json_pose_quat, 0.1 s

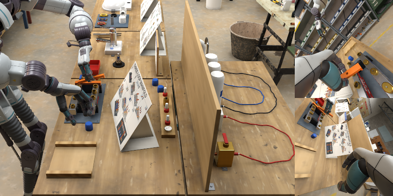R 488 -589 336, 37 -30 -88, 58 82 -4, 52, tips 21 22 153, 30 94 155, 6 94 155. L 448 -11 172, 30 -15 -94, 2 99 -15, 18, tips 22 -39 153, 30 -78 154, 6 -78 154. Base. Camera 732 -1712 1185, 2 83 -56, 100 -2 1
{"right": {"position": [0.488, -0.589, 0.336], "rotation": [0.230, 0.289, 0.924, -0.093], "gripper": 0.052, "thumb": [0.021, 0.022, 0.153], "index": [0.030, 0.094, 0.155], "middle": [0.006, 0.094, 0.155]}, "left": {"position": [0.448, -0.011, 0.172], "rotation": [0.151, -0.002, 0.986, -0.076], "gripper": 0.018, "thumb": [0.022, -0.039, 0.153], "index": [0.030, -0.078, 0.154], "middle": [0.006, -0.078, 0.154]}, "base": [0.000, 0.000, 0.000]}

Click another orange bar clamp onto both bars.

{"right": {"position": [0.488, -0.589, 0.335], "rotation": [0.231, 0.289, 0.924, -0.092], "index": [0.030, 0.094, 0.154], "middle": [0.006, 0.094, 0.154]}, "left": {"position": [0.429, -0.057, 0.158], "rotation": [0.073, 0.001, 0.996, -0.045], "gripper": 0.003, "thumb": [0.023, -0.059, 0.146], "index": [0.030, -0.066, 0.150], "middle": [0.006, -0.071, 0.151]}}
